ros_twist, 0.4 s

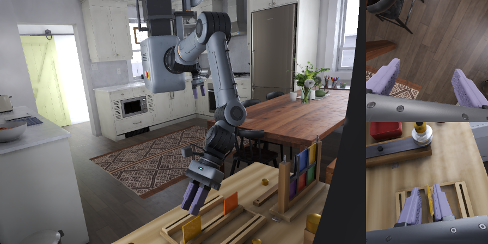R -123 -773 118, -58 -26 -77, -41 91 0, 24. L 347 388 219, 10 -9 -99, -79 -61 -2, 94. Base. Camera -281 -1336 520, 26 93 -26, 95 -29 -8

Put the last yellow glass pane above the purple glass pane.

right_twist: {linear: {x: 0.001, y: 0.002, z: -0.060}, angular: {x: -0.01, y: -0.03, z: -0.02}}
right_gripper: {position: 0.024}
left_twist: {linear: {x: 0.000, y: 0.000, z: 0.000}, angular: {x: 0.00, y: 0.00, z: 0.00}}
left_gripper: {position: 0.094}
cmd_vel: {linear: {x: 0.000, y: 0.000}, angular: {z: 0.000}}
